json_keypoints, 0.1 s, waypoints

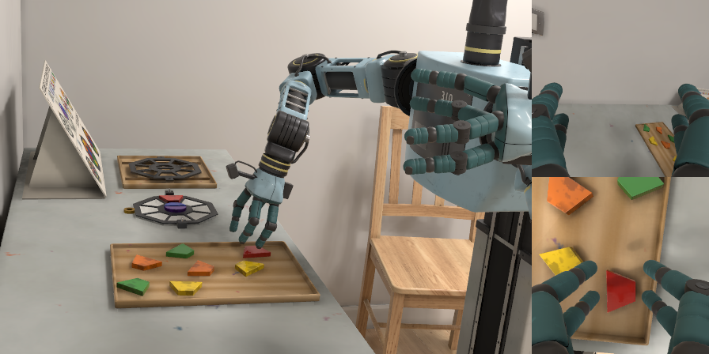R 392 -204 51, 31 3 -95, 8 -100 0, 45, tips 19 -31 131, 19 31 131, -19 32 131, -19 -31 131. L 371 425 427, 89 -46 -7, -41 -85 34, 112, tips 19 66 131, 19 -66 131, -19 -66 131, -19 66 131. Base. Camera 749 1158 585, -26 -92 -28, -97 25 7
{"right": {"points": [353.9, -207.4, 164.5, 388.9, -171.4, 50.7, 394.1, -236.6, 50.5], "thumb": [18.5, -30.8, 131.2], "index": [18.6, 30.8, 131.3], "middle": [-18.6, 31.7, 131.4], "ring": [-18.6, -31.3, 131.3]}, "left": {"points": [264.4, 479.4, 435.2, 344.1, 368.9, 449.2, 397.7, 480.5, 404.2], "thumb": [18.6, 66.1, 131.0], "index": [18.6, -66.1, 131.0], "middle": [-18.6, -66.1, 131.0], "ring": [-18.6, 66.2, 131.0]}, "base": [0.0, 0.0, 0.000]}

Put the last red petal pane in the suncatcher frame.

{"right": {"points": [351.9, -207.0, 144.9, 388.0, -171.4, 31.3, 392.9, -236.7, 31.3], "thumb": [18.5, -30.6, 131.2], "index": [18.6, 31.2, 131.3], "middle": [-18.6, 31.4, 131.3], "ring": [-18.6, -31.6, 131.3]}, "left": {"points": [264.4, 479.1, 435.3, 344.0, 368.7, 449.3, 397.7, 480.2, 404.4]}, "base": [0.0, 0.4, 0.000]}
